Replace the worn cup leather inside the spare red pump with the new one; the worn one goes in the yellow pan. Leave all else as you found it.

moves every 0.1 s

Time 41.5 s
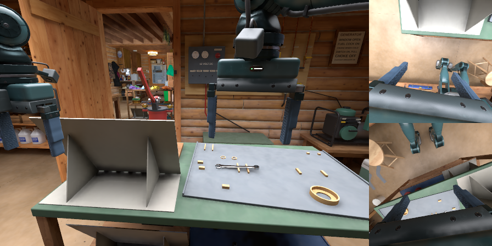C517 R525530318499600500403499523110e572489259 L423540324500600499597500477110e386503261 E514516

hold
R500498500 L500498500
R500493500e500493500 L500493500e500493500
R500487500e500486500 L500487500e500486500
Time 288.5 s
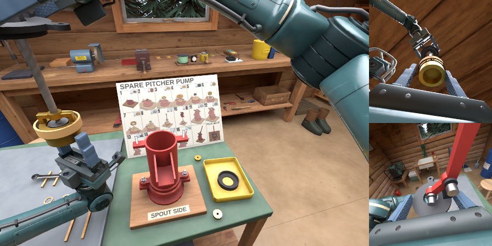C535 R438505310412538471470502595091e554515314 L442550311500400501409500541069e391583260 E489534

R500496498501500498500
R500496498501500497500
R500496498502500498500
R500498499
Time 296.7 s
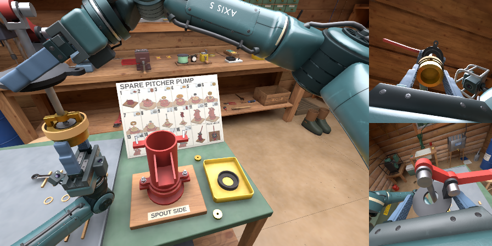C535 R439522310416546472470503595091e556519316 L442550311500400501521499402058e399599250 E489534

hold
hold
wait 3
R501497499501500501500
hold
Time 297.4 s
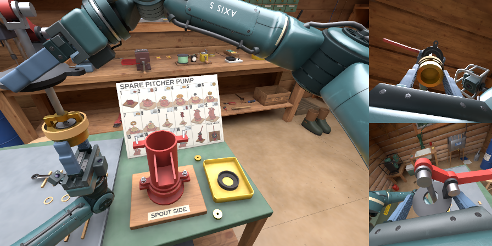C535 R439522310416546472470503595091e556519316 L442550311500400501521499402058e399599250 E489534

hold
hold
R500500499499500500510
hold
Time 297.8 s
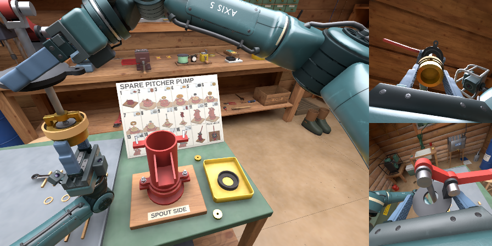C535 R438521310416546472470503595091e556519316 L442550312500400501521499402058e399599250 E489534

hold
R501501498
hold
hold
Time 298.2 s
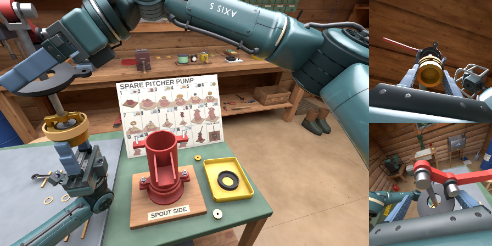C535 R438521310415546472471504596101e556519316 L442551311500400501521499402058e399599250 E489534

hold
hold
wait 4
R501502498501499500500
R501504497503497501500
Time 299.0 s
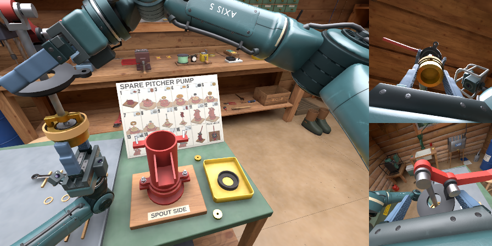C535 R438522310415546472470503595101e556519316 L443551311500400501521499402058e399599250 E489534

R501506497504496502500
R502506498505496503500
R502506499506495504500
R502506499506495505500
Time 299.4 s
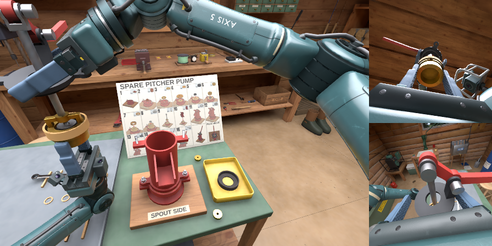C535 R439524310415544471465494593101e557523317 L442551311500400501521499402058e399599249 E489534

R502506499506495505500
R503506499506496504500
R502505499505496504500
R502504499504496503500
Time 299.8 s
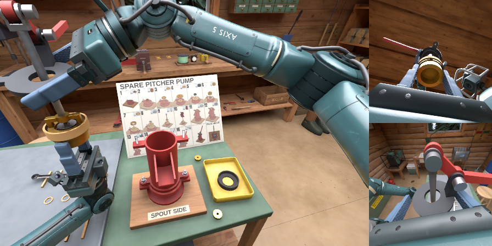C535 R439526310414540469460483590101e558527318 L443551311501400501521499402058e399599249 E489534

R501504499503497502500
R501503499502498501500
hold
hold
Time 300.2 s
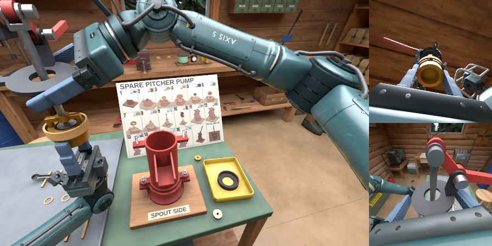C535 R440527310414539468458480588101e558529318 L443551311501400501521499402058e399599249 E489534

hold
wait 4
R500500499500500500460
R499499500500500500460
R499499500500500500460
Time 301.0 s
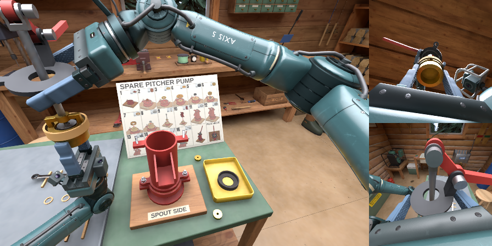C535 R439526311413539468458479588093e558529318 L443551311501400501521499402058e399599249 E489534

R499499500500499500460
R500499500500500500490
R500499499500500500490
R501500498500500500490
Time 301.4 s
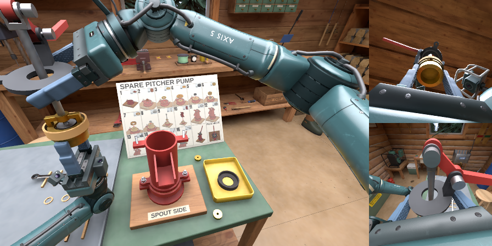C535 R439526311414539468458479588091e557529318 L442551311500400501521499402058e399599249 E489534

hold
hold
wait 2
R501498499499500499500
R501497499
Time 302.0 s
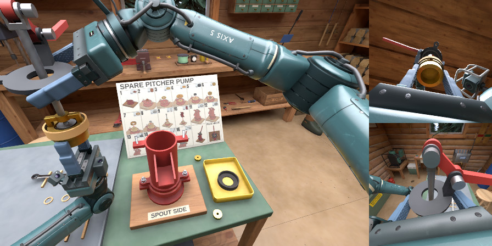C535 R439526311414539468458480588091e557529318 L442551311500400501521499402058e399599249 E489534

R500496499499500499500
R500494500498501499500
R500492501497501499500
R500490501497502499500
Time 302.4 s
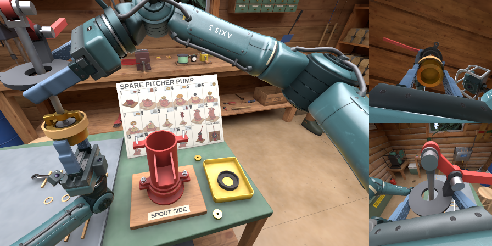C535 R439525312415540467458484589091e556528318 L442550312500400502521498402058e399599249 E489534

R500488501497503500500
R500486501496503500500
R501485501496503500500
R501484500496503500500
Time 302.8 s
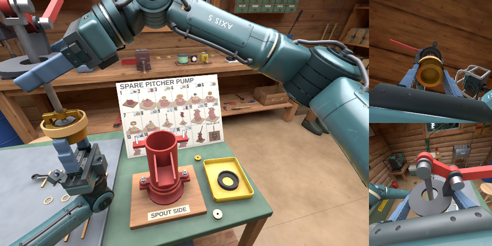C535 R439521312414540468462493592091e555525317 L442549312499400502521498402058e399599249 E489534

R501483499497503500500
R501484499497503500500
R502482499499503500500
R502482499501502501500
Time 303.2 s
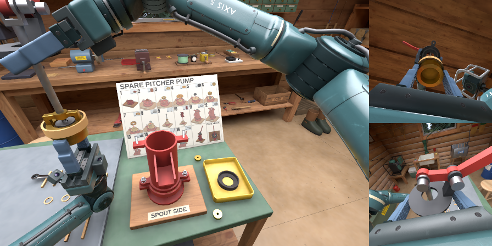C535 R439516312414540469465497594091e555522316 L442549311500400501521499402058e399599250 E489534

R502484498502502502500
R501489497502502501500
R501491497501502501500
R501492497
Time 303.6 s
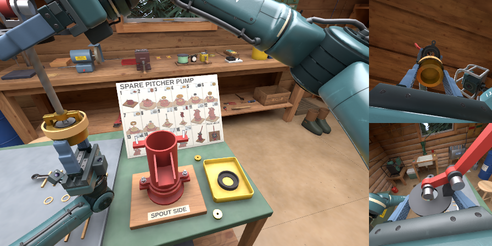C535 R439511311413540472468496595091e555518316 L442550311500400500521500402058e399599250 E489534

R502494498501501501500
hold
R501498499
hold
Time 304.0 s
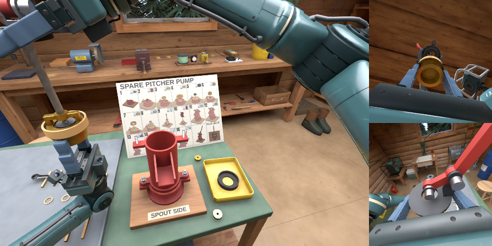C535 R439510311412540473469496595091e556518315 L442550311500400500521500402058e399599250 E489534

hold
hold
hold
L501499499500500500500
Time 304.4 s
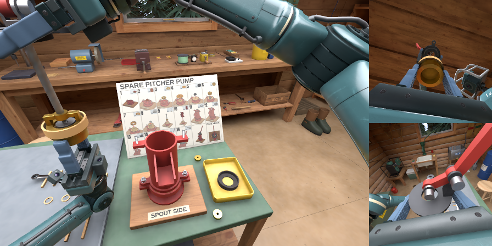C535 R439511311412540473469496595091e556518315 L442550311500400500521500402058e399599250 E489534

hold
hold
L500498499
L500498499500500500510
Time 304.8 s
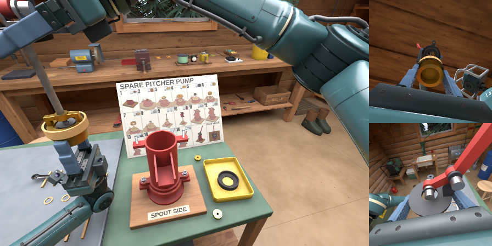C535 R439511311412540472468496595091e556518315 L442550311500400500521500402058e399599250 E489534

R501495499 L500498499500500500509
R501492499
R501489498
R501489498
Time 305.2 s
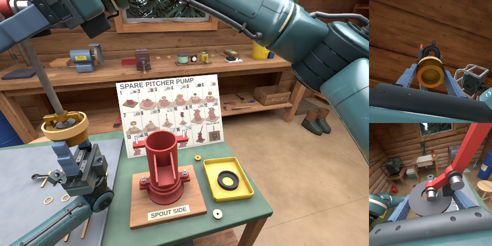C535 R439509311413540472468496595091e555517315 L442550311500400500521500402067e399599250 E489534

R500490498
R500491499
R500493499 L501500500500515500500
R500494499 L501499500500536500500
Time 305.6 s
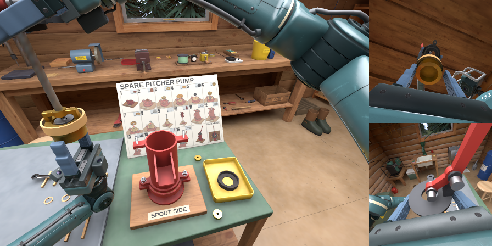C535 R438507310413540473469496595091e554516315 L442550312500400500505500400067e399598250 E489534

L500498499500548500500
L500499499500551500500
L501499499500551500500e491486509
L501499499500551500500
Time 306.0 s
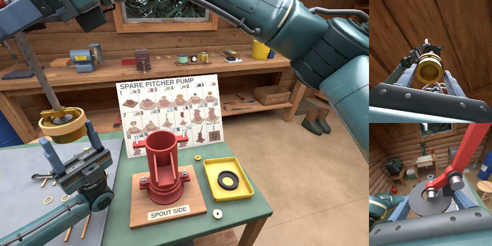C535 R438507310413540473469496595091e554516315 L442549312500400501436500423067e395593253 E489534

L500499499500552500500
L500499499500552500500
L501499499500551500500
L501499499500551500500e496488508
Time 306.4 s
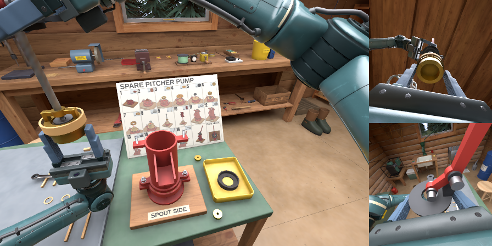C535 R438507310412540473469496595091e554516315 L442549312500400501401500489067e393589256 E489534

L500499499500552500500
L500499500500551500500
L501500499500536500500
L501500499500516500500
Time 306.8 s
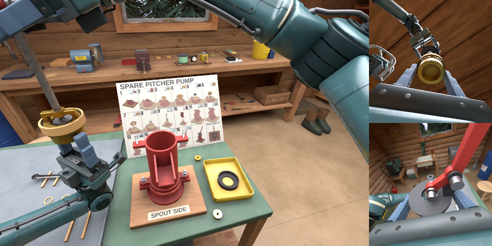C535 R438507310412540473469496595091e554516315 L442550311500400500412500548067e391585259 E489534

hold
hold
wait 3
L501500499
hold
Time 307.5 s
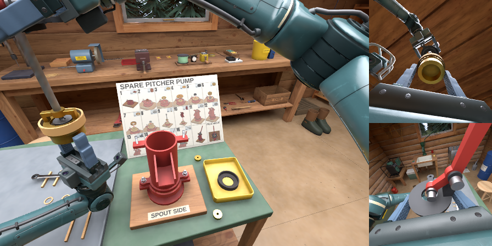C535 R438507310412540473469496595091e554516315 L442550311500400500412500548067e391585259 E489534

hold
hold
hold
hold
hold
